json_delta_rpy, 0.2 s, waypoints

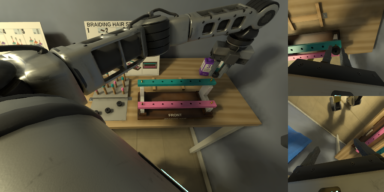R 295 -187 292, 0 0 -100, 0 100 0, 110. L 563 16 181, 0 0 -100, 31 -95 0, 25. Base. Head 37 53. Camera 100 45 489, 49 37 -79, 60 -80 0

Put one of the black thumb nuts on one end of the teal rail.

{"left": {"position": {"x": 0.8, "y": 0.4, "z": -0.9}, "rotation": {"roll": 0.0, "pitch": 0.1, "yaw": 0.0}, "grip": 0.14}}
